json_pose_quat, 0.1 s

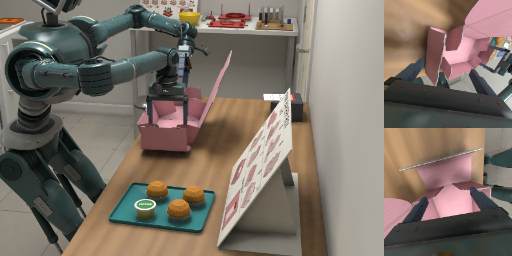R 445 -130 97, 1 0 -100, -100 -2 -1, 102. L 437 200 129, 2 -65 -76, 1 -76 65, 110. Base. Camera 762 -1705 723, -14 92 -38, 99 15 0
{"right": {"position": [0.445, -0.130, 0.097], "rotation": [0.004, -0.716, 0.698, -0.002], "gripper": 0.102}, "left": {"position": [0.437, 0.200, 0.129], "rotation": [0.346, 0.938, 0.008, 0.006], "gripper": 0.110}, "base": [0.000, 0.000, 0.000]}

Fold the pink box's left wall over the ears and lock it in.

{"right": {"position": [0.443, -0.130, 0.090], "rotation": [0.004, -0.716, 0.698, -0.003]}, "left": {"position": [0.437, 0.189, 0.089], "rotation": [0.356, 0.934, 0.009, 0.000]}}
